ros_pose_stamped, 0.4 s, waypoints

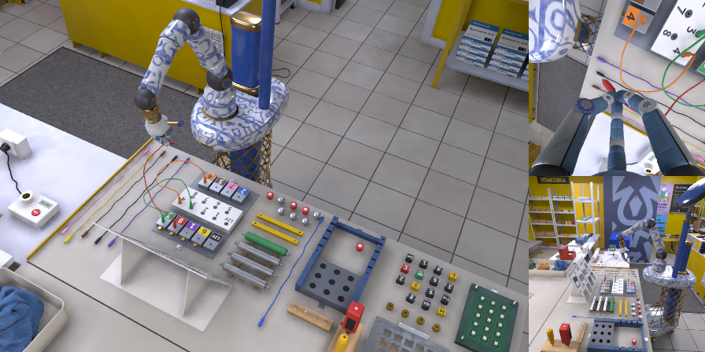R 422 -13 1051, -27 3 -96, 96 -9 -27, 0, tips 0 -6 148, 6 3 149, -6 3 149. Base. Camera 1516 963 2382, -62 -31 -72, -49 87 4
pose: {position: {x: 0.4220, y: -0.0127, z: 1.0515}, orientation: {x: -0.733, y: -0.666, z: 0.091, w: 0.102}}
gripper: {position: 0.0000}
thumb: {thumb_x: 0.0000, thumb_y: -0.0059, thumb_z: 0.1481}
index: {index_x: 0.0062, index_y: 0.0032, index_z: 0.1487}
middle: {middle_x: -0.0056, middle_y: 0.0034, middle_z: 0.1490}
base: {forward: 0.0000, left: 0.0000, turn_left: 0.000}

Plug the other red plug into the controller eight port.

pose: {position: {x: 0.4587, y: 0.0834, z: 1.0681}, orientation: {x: -0.831, y: -0.553, z: -0.044, w: -0.053}}
gripper: {position: 0.0103}
thumb: {thumb_x: 0.0000, thumb_y: 0.0084, thumb_z: 0.1401}
index: {index_x: -0.0121, index_y: -0.0074, index_z: 0.1366}
middle: {middle_x: 0.0132, middle_y: -0.0076, middle_z: 0.1363}
base: {forward: -0.0001, left: -0.0002, turn_left: 0.000}
